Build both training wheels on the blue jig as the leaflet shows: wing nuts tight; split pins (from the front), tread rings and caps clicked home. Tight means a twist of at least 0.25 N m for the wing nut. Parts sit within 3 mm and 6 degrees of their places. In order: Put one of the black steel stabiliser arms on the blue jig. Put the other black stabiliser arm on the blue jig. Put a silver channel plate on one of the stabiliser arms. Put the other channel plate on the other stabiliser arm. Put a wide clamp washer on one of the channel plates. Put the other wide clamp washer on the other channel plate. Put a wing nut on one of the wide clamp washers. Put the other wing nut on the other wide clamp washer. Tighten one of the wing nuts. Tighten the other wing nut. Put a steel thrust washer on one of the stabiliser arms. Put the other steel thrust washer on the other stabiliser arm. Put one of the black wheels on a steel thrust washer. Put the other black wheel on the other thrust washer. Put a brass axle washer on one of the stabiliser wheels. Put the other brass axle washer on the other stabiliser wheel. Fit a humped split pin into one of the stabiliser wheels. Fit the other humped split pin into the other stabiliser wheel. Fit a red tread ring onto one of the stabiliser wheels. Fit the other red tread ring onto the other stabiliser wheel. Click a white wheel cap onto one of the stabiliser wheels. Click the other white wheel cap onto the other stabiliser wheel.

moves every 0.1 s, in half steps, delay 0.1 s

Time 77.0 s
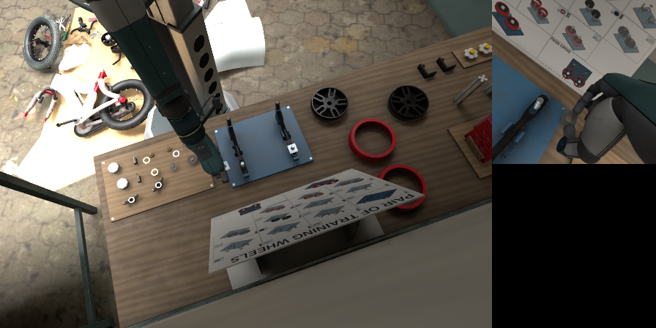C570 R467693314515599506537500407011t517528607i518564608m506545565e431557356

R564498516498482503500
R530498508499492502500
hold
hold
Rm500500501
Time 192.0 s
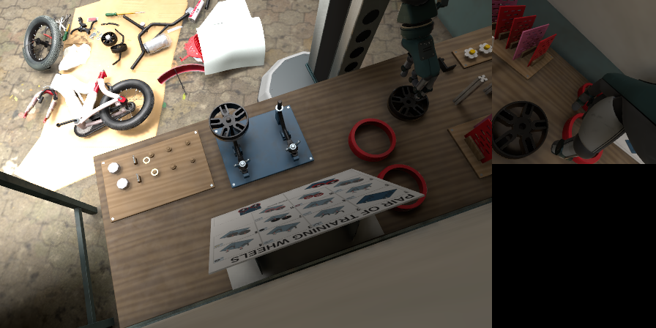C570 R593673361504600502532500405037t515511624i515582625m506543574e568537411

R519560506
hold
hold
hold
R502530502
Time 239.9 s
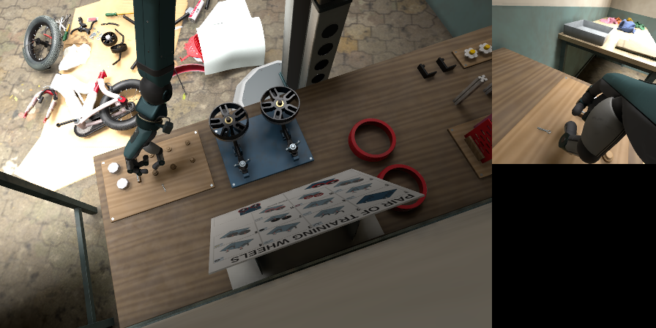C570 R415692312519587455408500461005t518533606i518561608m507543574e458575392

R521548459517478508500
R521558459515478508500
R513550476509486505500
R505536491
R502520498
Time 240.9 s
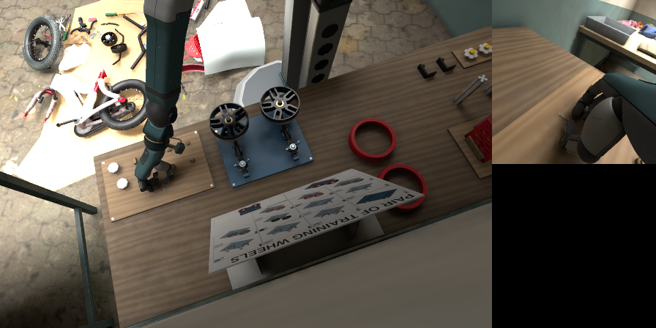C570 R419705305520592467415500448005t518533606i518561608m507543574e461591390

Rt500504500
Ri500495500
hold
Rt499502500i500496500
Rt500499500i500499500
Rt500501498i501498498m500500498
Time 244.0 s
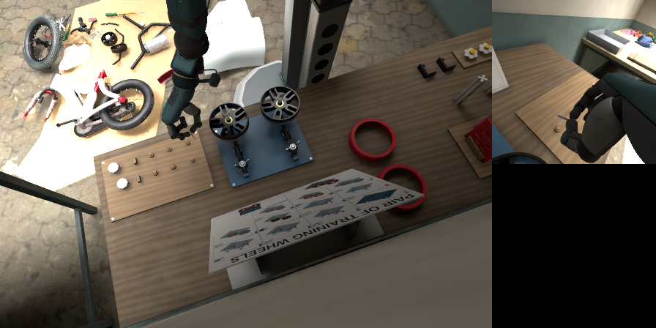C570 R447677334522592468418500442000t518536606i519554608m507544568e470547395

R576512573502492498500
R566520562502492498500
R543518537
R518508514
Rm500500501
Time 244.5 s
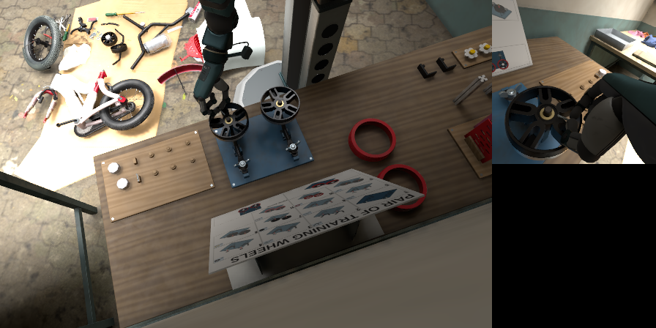C570 R464680351524592470422500437000t518536606i519554608m507544567e474545394

hold
hold
R501500496
R503502494500498500500
R505504493
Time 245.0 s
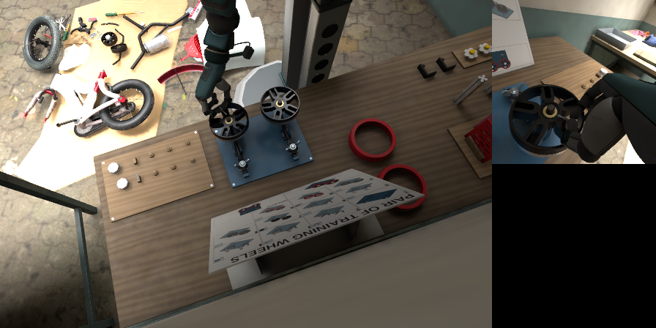C570 R465681351525592470422500437000t518536606i519554608m507544568e475545394

R505504493
hold
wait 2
R500500500
R498500496
hold
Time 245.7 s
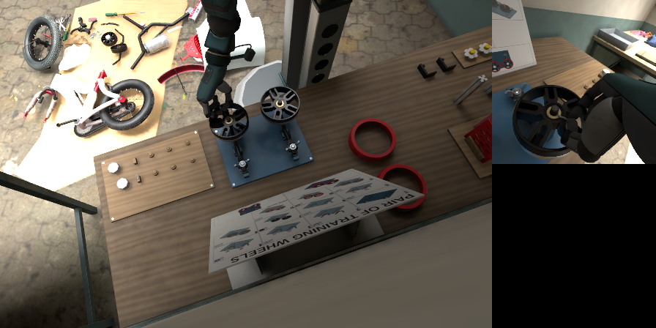C570 R466681350525592470423500436000t518536606i519554608m507544568e475546393

R500498496
R501498496500498500500
R503500496
R504500500498502498500
R504500501496504497500
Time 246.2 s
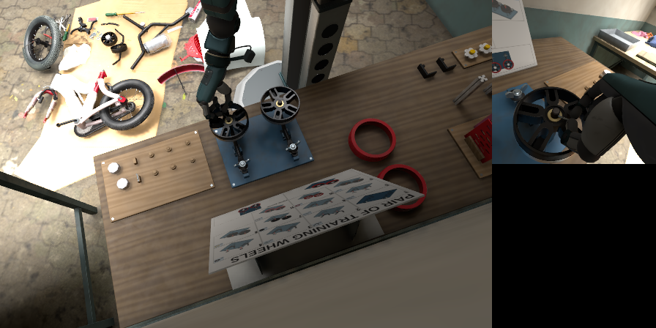C570 R466681348525592470423500436000t518536606i519554608m507544568e476546393

R506500503496504497500
R507502505496504497500
R507500505494506497500
R507500505494504497500
hold
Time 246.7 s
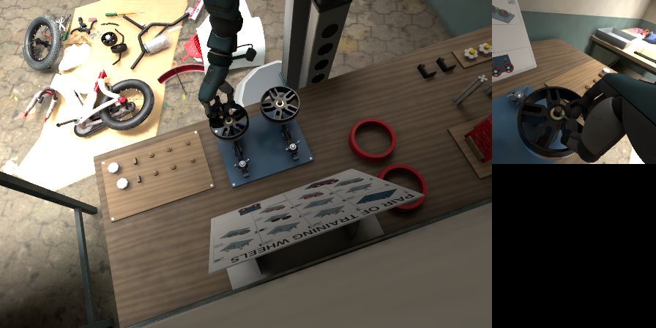C570 R467681349527590465421500439000t518537606i519554608m507544568e476547392

R502500500500502498500
hold
R500500500500500500500
hold
hold
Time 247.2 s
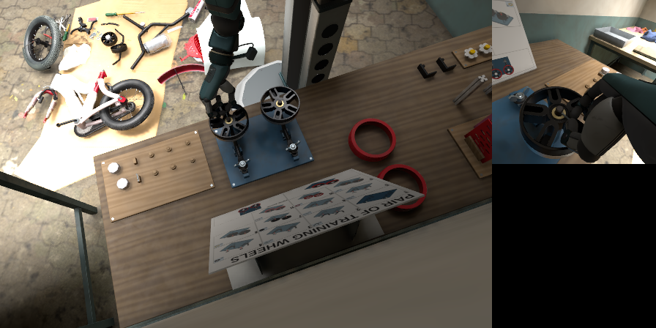C570 R468681349527589464420500440000t518537606i519553608m507544568e476548392

R502500498t501503499i501497498
R501500494t501506498i501494497
R503500492500498500500t502509496i502491495m500501498
R503500492t501507496i501493496m500500498
Rt500502499i500498499m500499500
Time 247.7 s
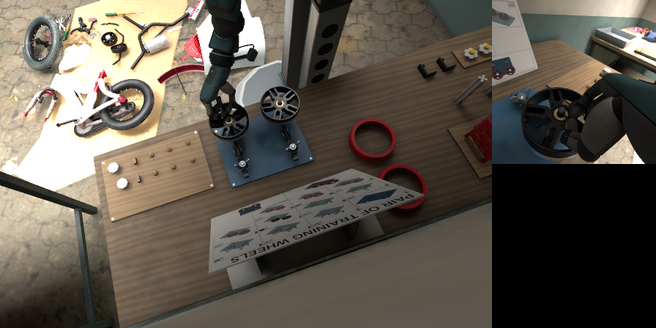C570 R468681348527589464420500440000t518537606i520553608m507544567e477548392

Rt500499500i500501500m500499501
Rt500496500i500504500
Rt500494501i499506499
Rt500496500i499508500m500500504
Ri499505500m499500505
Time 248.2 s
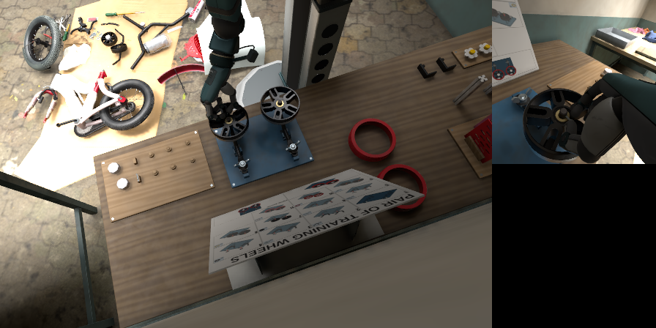C570 R468681348528589464420500439004t518532607i518558607m507543567e477548392

Rm499500505
R500498500t499495500i499506500
R500488500502496504500t499492502i499508500m500500502
R500482500505490507500t499493501
R500484498508482515500t500497500m500501501
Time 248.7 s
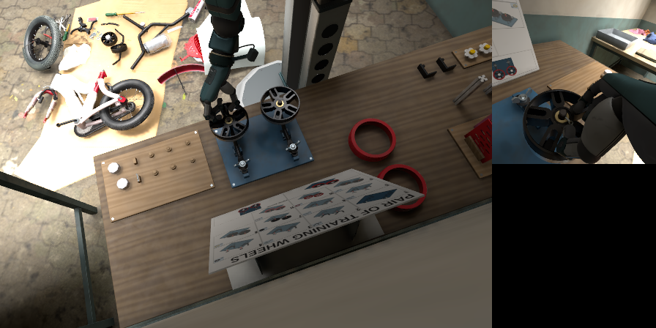C570 R468680348527590466422499438015t517526607i517568608m506543573e477547392

R500492496511476521500
R501498494511472523500t500500499
R501500494511472523500
R501498494511472521500
R501498494511472521500
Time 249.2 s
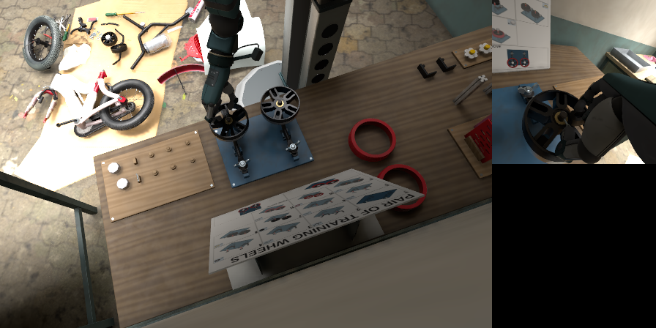C570 R468679347516597479438493422018t517524606i517570608m506544574e478544393

R501498494511472523500
R501498496511470523500
R501498496511470521500
R501500496511472521500
R501500496511472521500
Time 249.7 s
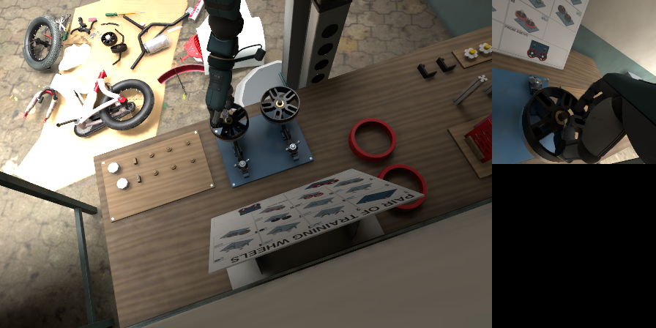C570 R467678346500600491463492408018t517524606i517570608m506544574e480542394

R501500496511470521500
R503498496511470521500
R503498496511470521500
R502500498511470521500
R502500498508472519500
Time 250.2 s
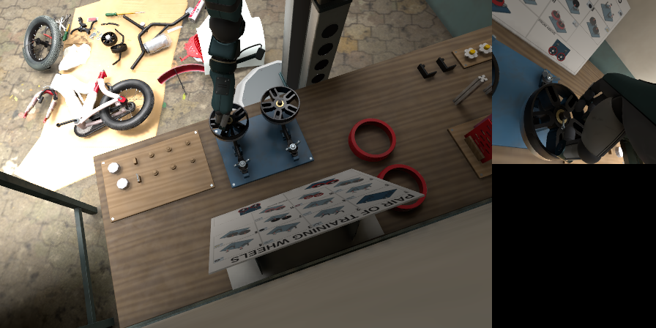C570 R467678345482598499490497401018t517524606i517570608m506544574e482541394

R502500498505482511500
hold
hold
hold
R500506500
R500512500
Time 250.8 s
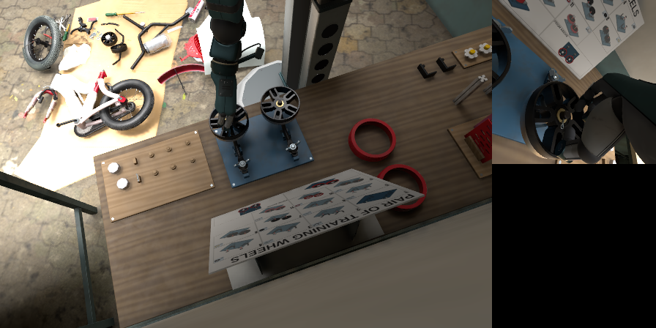C570 R467678345475597500501500400018t517524606i517570608m506544574e483541394

R500514500
R500512500
R501506496
R503502494
R503500492500498500500
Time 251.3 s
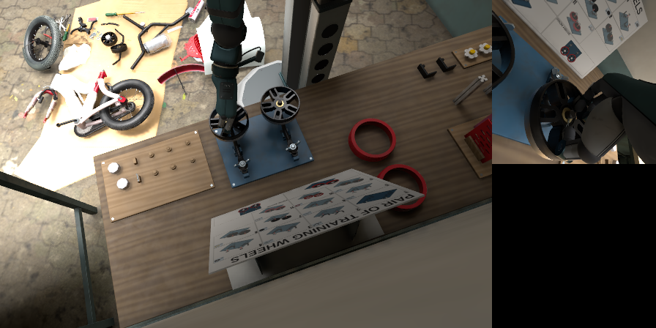C570 R467681345475597500501500400018t517524606i517570608m506544574e482543392

R503500490
R502500488
R502500488500498500500
R502500486t501502499
R502500484
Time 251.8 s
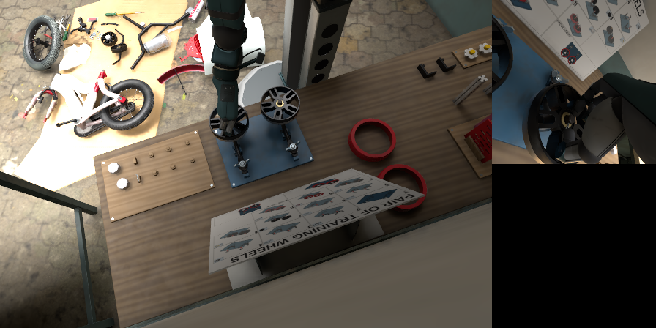C570 R468681343475597500502500400019t516522607i517570608m506544574e483544392

R502500486t502504498
R501500492
R496500502t502505497
R494496513498502500500
R492488517t502505498
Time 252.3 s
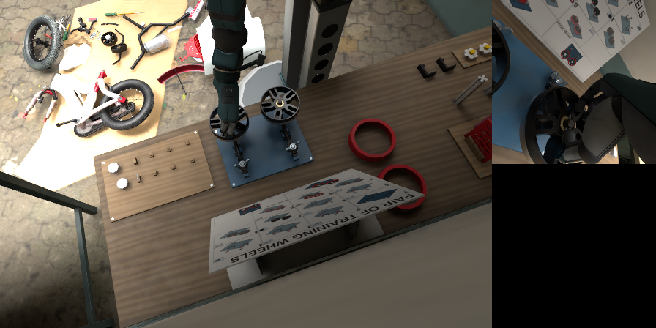C570 R468681342475597500502500400020t516522607i517570608m506544574e483544392

R492482517500502500500
R495486511t500499501
Rt499498501
hold
R498500500
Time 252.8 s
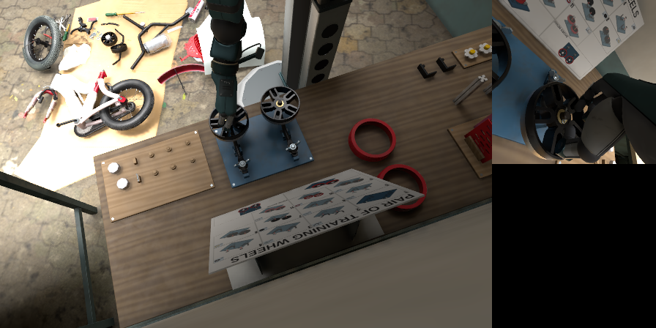C570 R467678345475597500501500400016t518526606i517570608m506544574e483541393

hold
hold
R500494500
R496488499500502498500t500504500i500495500
R477492493497514494500
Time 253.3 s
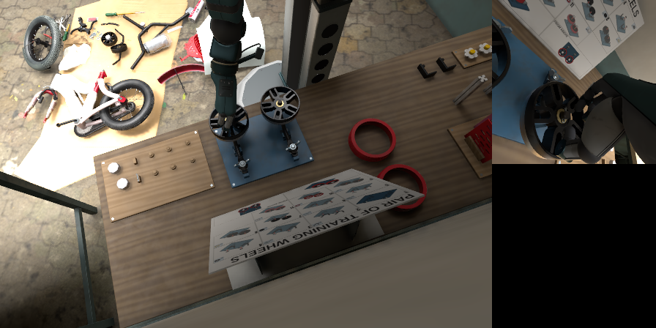C570 R467678345475597500501500400017t517525606i517570608m506544574e483541394

R454498486495526489500i501495500
R441504481492532485500t500502501i500495500
R439502479490534485500
R441502481490534485500t500502500i500498500
R439502481490534485500t500501500
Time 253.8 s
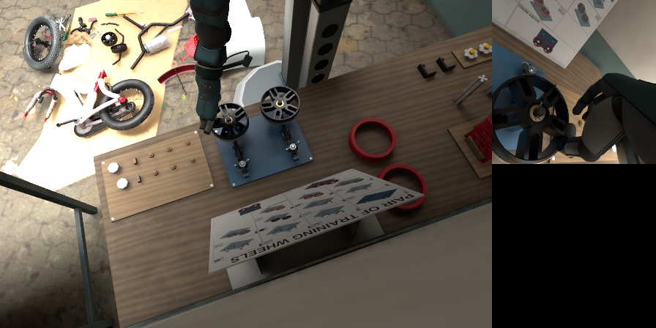C570 R457677341485599499479496402009t517530607i518562608m506544574e477542395

R435502480490532485500t501502498i501496498m500500499
R435502480488532485500t500502500i500499500m500500501
R437504480488532485500t500503499i500497499m500500499
R435502480488532485500t500500501i500501501m500500501
R435504480488532483500
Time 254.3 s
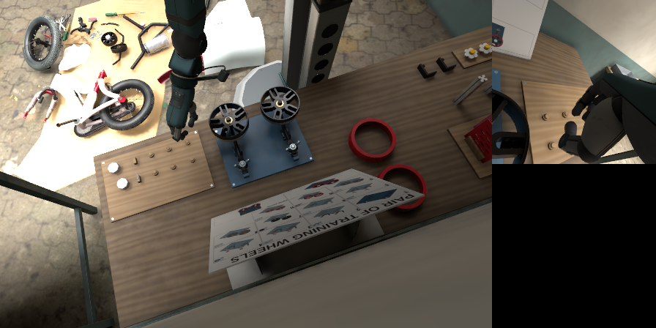C570 R441678335498600492451492413005t517533606i518560607m506544574e469547396

R433502480486532484500
R435504482486532486500
R435502482486532486500
R433504482486532486500
R431504480484530486500
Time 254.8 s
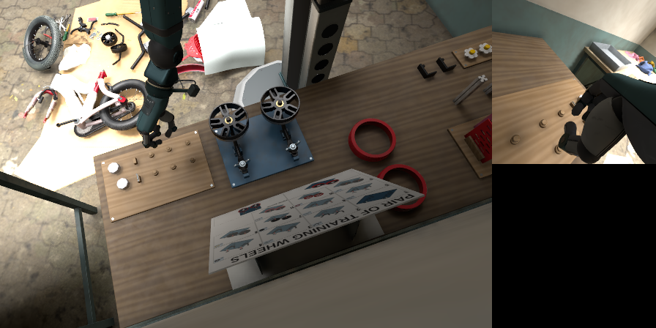C570 R425679329508597479427492432006t518532607i518561608m506544574e462553397

R431504480484530486500
R433504480484530484500
R433506480484530484500
R433512482484530484500
R440534485484526488500
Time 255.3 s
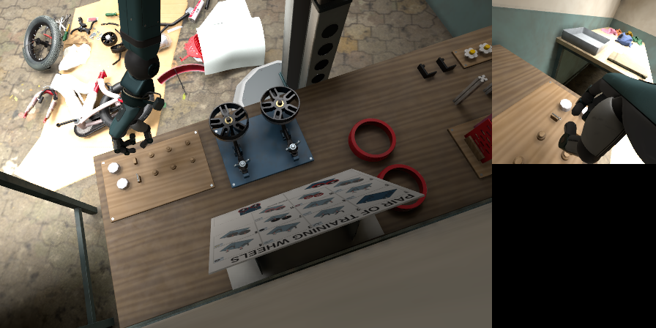C570 R408680323514592463410496456006t518532607i518561608m506544575e455562398

R450554488487520490500
R471544494493512495500
R488518499
hold
hold
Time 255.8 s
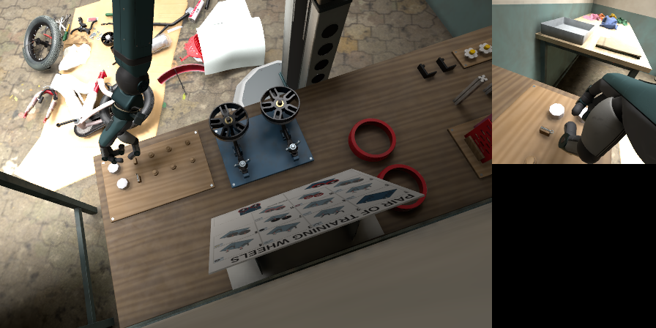C570 R398689320515587453404500471006t518532607i518561608m506544575e451575398

hold
hold
R507530477500498500500
R515558456500494500500
R513564462
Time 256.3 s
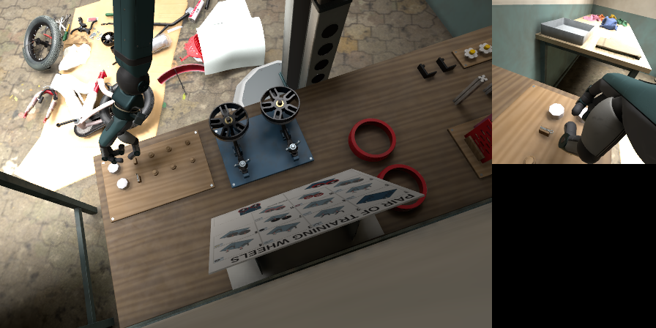C570 R398690318515587453405500470006t518532607i518561608m506544575e451577397

R505548479
R501530494
R502518500
R500508500
R500504500500500500500
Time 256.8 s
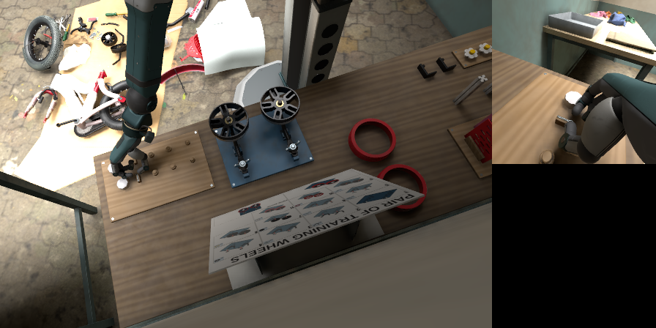C570 R400702313516587453405500468006t518532607i518561608m506544575e453591395

hold
Rt500505500i500495500
hold
Ri501495500
Rt500502500i501494500
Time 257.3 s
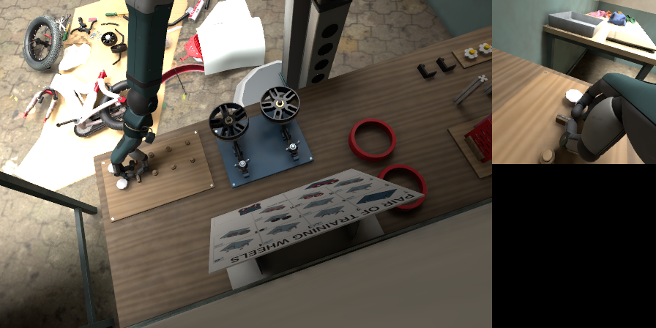C570 R400702313516587453405500468000t518535607i518558608m506544575e453592395

hold
Rt500502499i500496499
Rt500499499i500498498m500500499
Rt501501498i501496497m500500497
hold
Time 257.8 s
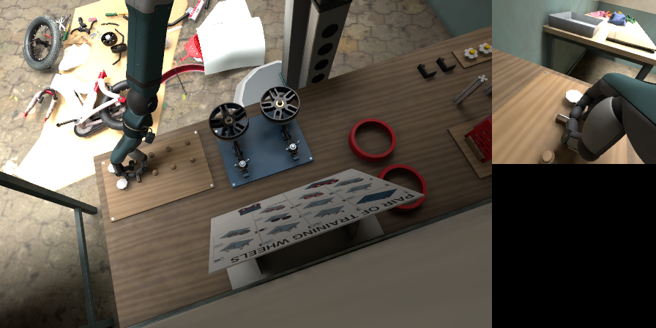C570 R400702313516587453405500468000t518537606i519554609m506544574e453592395

Rt500502499i501495497m500500497
Rm500500497
Rm500500497
Ri501495497m500500497
R500496502t500501500m500500497
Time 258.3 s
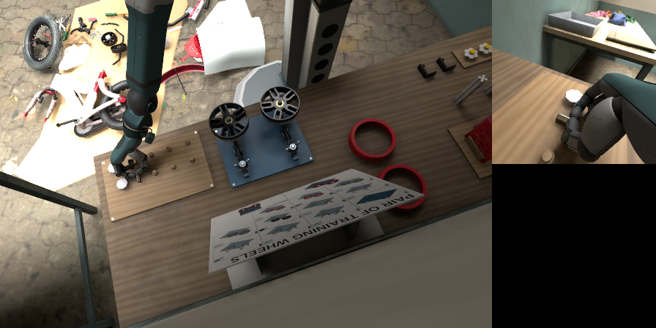C570 R400702313516587453405500468000t518538605i519554609m506544569e453592395

R500482502m500500497
R508468497
R536478479500494500500t499500501
R566496462500488500500
R573512457500486502500m500500501
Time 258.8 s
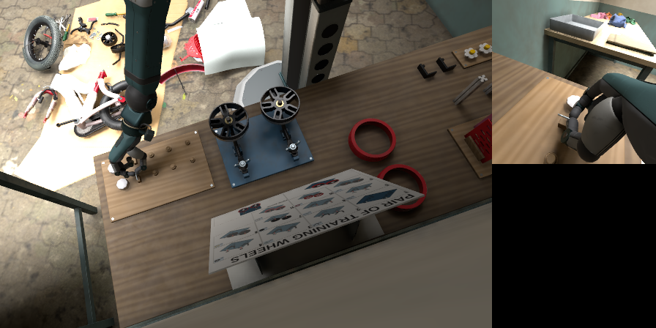C570 R403698311517587453406500466000t518537605i519553608m506544566e454587394

R560520464500488500500t500501500i500496498
R534524480i500497498
R513522492
R502518498
R500516500
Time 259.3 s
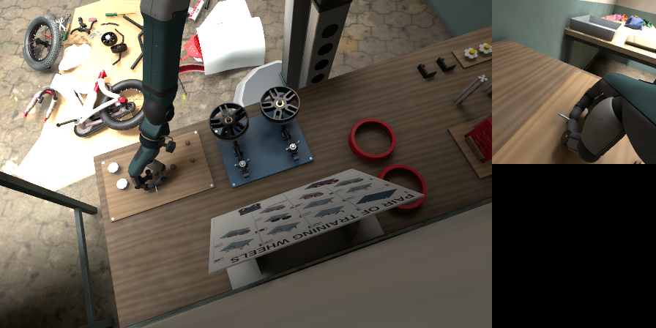C570 R415703304521587455409500459000t518536606i519553608m506544566e460592391

R500510500t500501500i500499500
Rt500499500i500501500
Rt500496500i500504500
Rt500494500i499506500
Rt500492502i499511500m500500502
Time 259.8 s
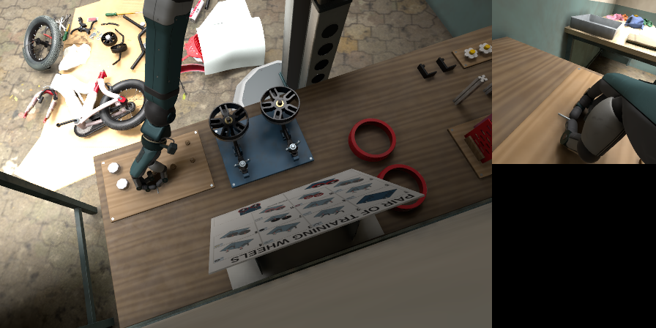C570 R415705304521587455409500459000t518535606i519553608m506544566e460594391

Rt499493501i498510500
Ri499508500m500500502
R500500502t499501500i499502500m500500506
R500490502t500502500i501497500m500500505
R499478504t500503499i501495499m500500501
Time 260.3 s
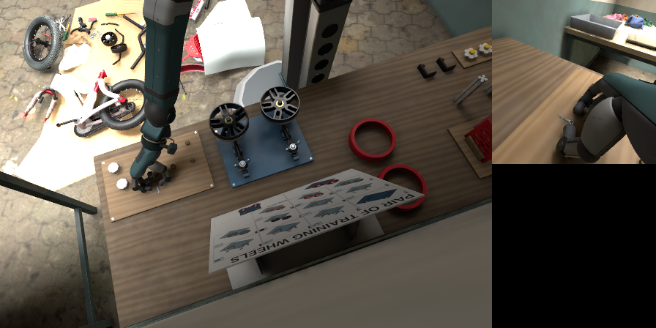C570 R415705304521587455409500459011t518528606i518565607m506544570e460594391

R495468509m500500497
R492464517500502500500
R488454530500504500500t500499500i500500501m500500503
R485448538500506500500t500501500i500499500m500500502
R489462526t500500501i500500501m500500503
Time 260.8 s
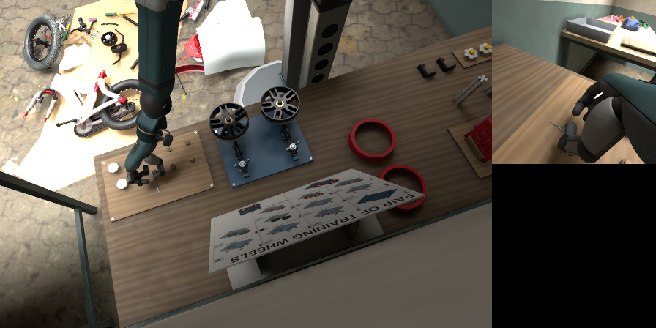C570 R413697308520587455408500460006t518531605i518560607m506543571e458583392

R495486511t500502500i500499500m500500499
Rt500501501i500502501m500500502
hold
R501504496502498500500
R509524479509488505500i499500500
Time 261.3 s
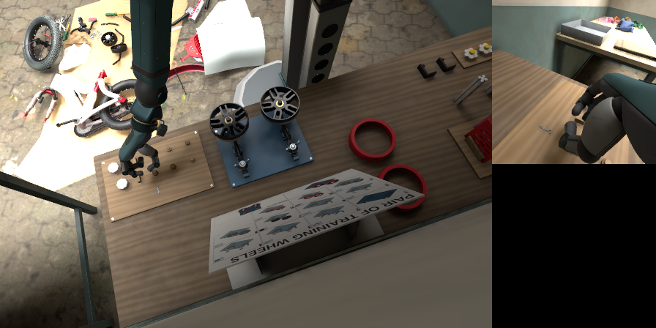C570 R412692311519587454407500462005t518532607i518561608m506543574e457577393

R519546461515478508500
R517556462515480508500
R511552476509486505500
R505536491
R502520498
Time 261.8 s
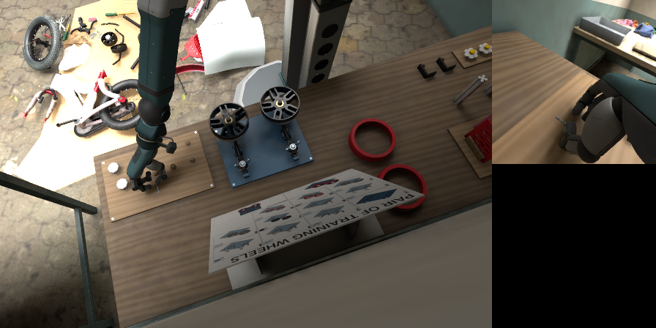C570 R415703304520592466413500450005t518533607i518562608m506543574e460591391

R500508500500500500500
hold
hold
Rt500504500i501495500
hold
Ri501495500
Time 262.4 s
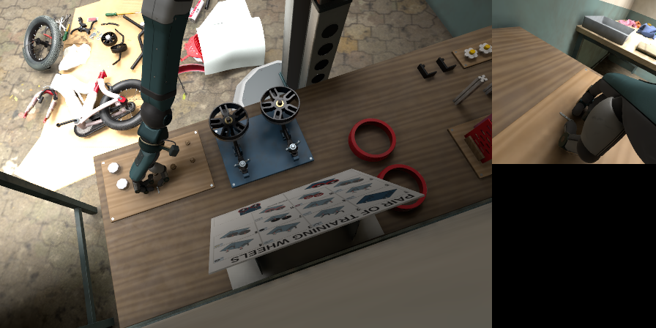C570 R415705304520592466414500449004t518533606i518561608m506543574e460594391

Rt499502500i500495500
Ri500495500
Rt499502500i500495500
Rt499499499i500499499
Rt500501498i501498498m500500498
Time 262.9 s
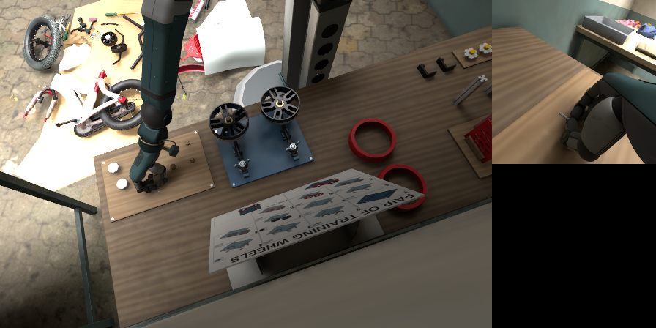C570 R415705304520592466414500449000t518537607i519554608m507543574e460594391

Rt500502498m500500497
Rt500503499i500497499m500500497
Ri500497499m500500497
Rm500500497
hold
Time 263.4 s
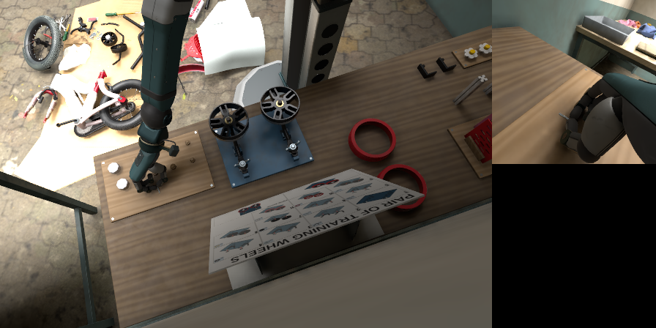C570 R415705304520592466414500449000t518536606i519553608m507543571e460594391

R500500502m500500497
R500488502t500502499m500500497
R500476500m500500497
R500478500i500498499m500501499
R500490500
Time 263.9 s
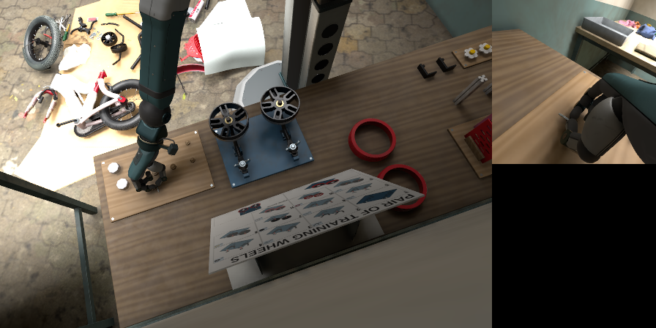C570 R415702304520592466414500449000t518536606i519553608m507544566e460592391

Rm500500501
Rm500500502
R502492502
R509456509
R518418518500498500500
R539410537
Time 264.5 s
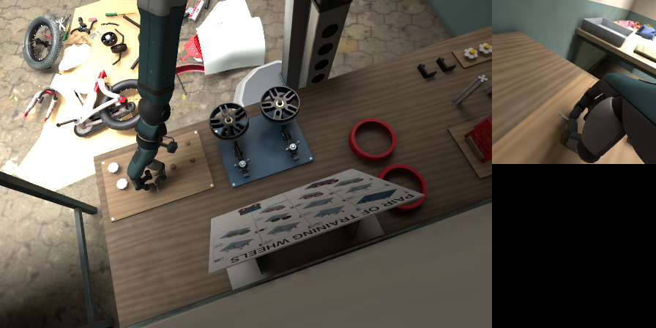C570 R416698305520592466414500449000t518536606i519553608m507544568e460586390

R559428555500496500500
R573454568502494500500
R580472573502494500500
R584480576502494498500
R586482578502494498500
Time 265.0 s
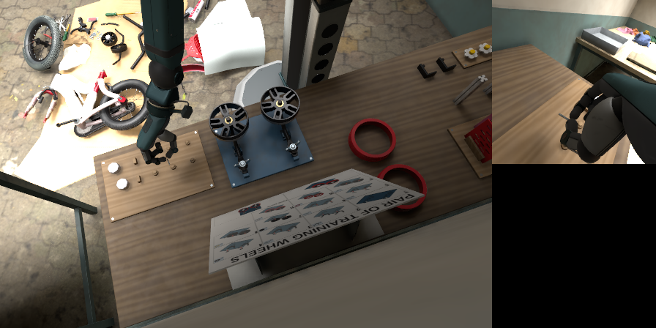C570 R430682319520592467416499446000t518536606i519553608m507544568e464559393

R586482578500492500500
R586484576500492500500m500500499
R586484576502492500500
R586484576502490498500
R586482576500490500500
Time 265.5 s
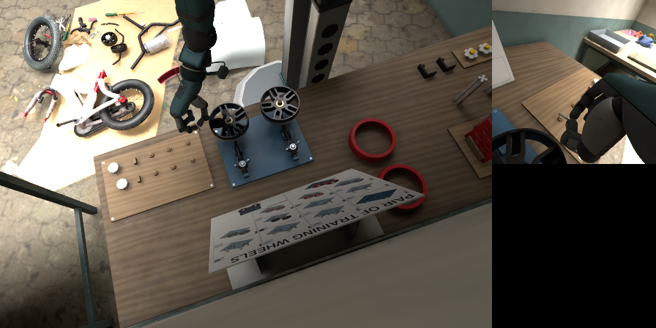C570 R452678339523592468419499441000t518536606i519553608m507544567e471545395

R582484572500490498500
R552490546
R522496515
R506502499502498500500
Rm500500501
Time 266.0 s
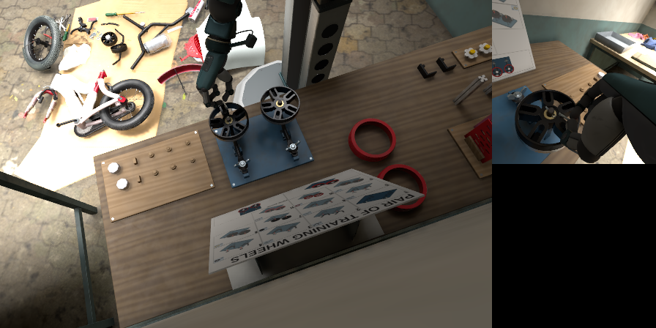C570 R467674353525592469423500437000t518536606i519553608m507544567e477540397

R502500500t501502500
hold
hold
B496500500
B485500500
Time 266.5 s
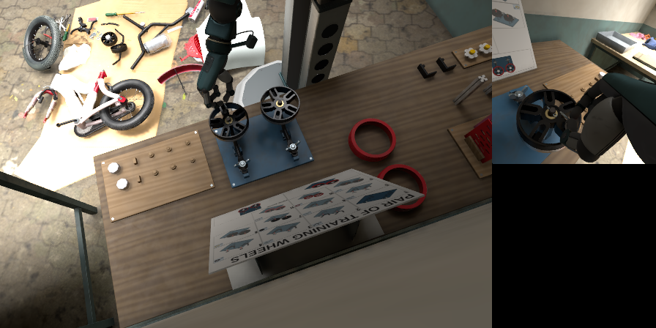C570 R467674353525592470423500436000t519536607i519553608m507544568e477540397

B469500499
B454500499
B446500499
B444500499
B449500499
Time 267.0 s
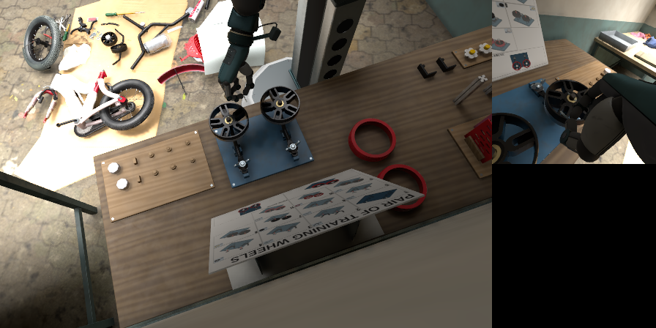C570 R483674359525592470423500436000t519536607i519553608m507544568e493539402

B459500499
B473500500
hold
hold
hold
